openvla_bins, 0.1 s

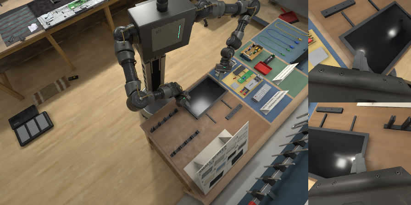R 254 29 1132, 60 57 55, -43 82 -38, 0. L 522 -179 1223, -9 91 41, -98 -15 11, 0. Base. Camera 1121, -3 -44 -90

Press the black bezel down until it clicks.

123 126 118 128 128 128 53 132 122 119 128 128 128 53 128 128 128
